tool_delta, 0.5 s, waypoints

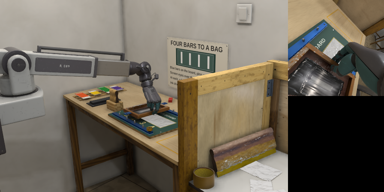R 26 588 1639, -13 97 19, 55 23 -80, 10, tips 15 34 122, 24 58 122, 7 59 123, -8 28 66, -17 31 57. Base. Camera 645, -1 29 96, 100 4 0

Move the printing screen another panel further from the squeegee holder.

R500510496500500500490t503523490i498491497m499488495r500502497l500500500 B500500500
